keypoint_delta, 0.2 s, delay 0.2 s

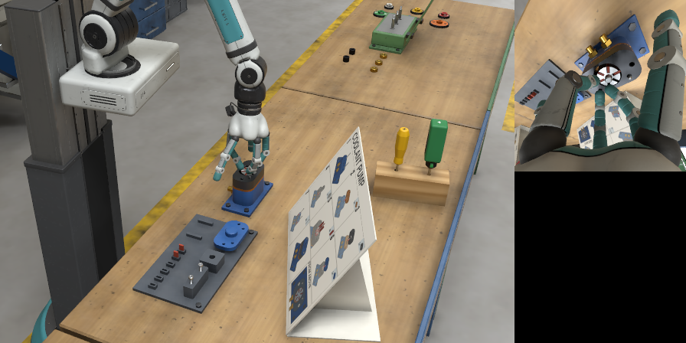R -4 913 1422, -3 99 -13, 91 -3 -41, 15, tips 0 -15 146, 101 -32 139, 10 12 146, -10 12 146, -100 -32 139. Base. Camera 1020, 1 55 84, 100 -3 0

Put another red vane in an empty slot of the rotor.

R475487464498501496511501507t500498501i510497492m500501500r500500500l487496490
